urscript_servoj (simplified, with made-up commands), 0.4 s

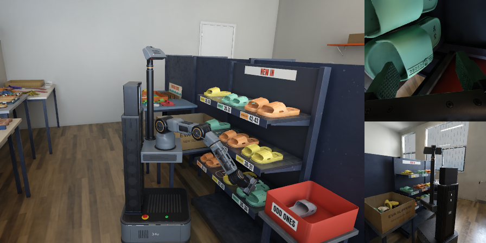R joints 44 79 56 79 48 -33, 621 -347 593, 77 27 -57, 54 20 82, 92. Torso joints 327. Base. Camera 86 -1603 1375, 5 96 -27, 100 -5 3
servoj([0.7637, 1.3819, 0.9814, 1.3869, 0.8395, -0.5827])
rq_move(6)
set_torso([0.327])
set_base([0.000, 0.000, 0.0000])

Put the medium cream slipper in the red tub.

servoj([0.8852, 1.1773, 1.2986, 1.3022, 0.9142, -0.7050])
set_base([0.000, 0.000, -0.0002])
